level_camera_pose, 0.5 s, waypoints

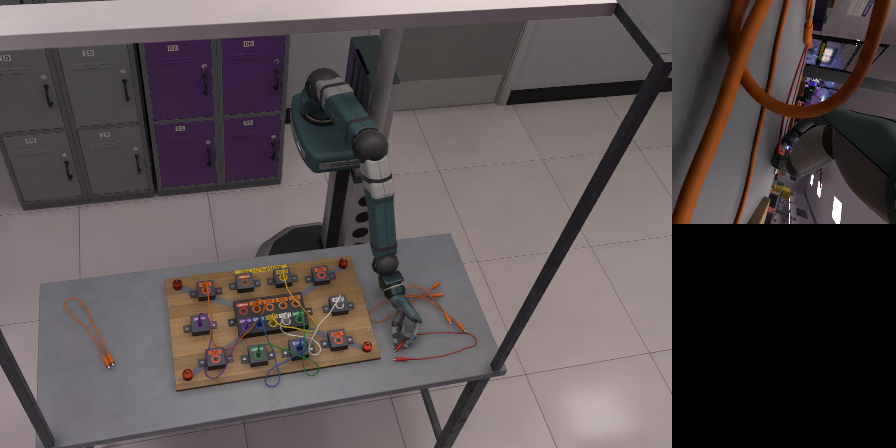R 372 1836 1077, -26 56 -79, 93 -7 -36, 1, tips 13 36 124, 16 59 125, 7 44 70. Base. Camera 1846, 8 77 63, 100 -10 0
R593959519474556421593493464001t500500500i500500500m500500500 B500500500

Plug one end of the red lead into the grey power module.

R592953519473554420593494465000t503512496i501490496m500500494
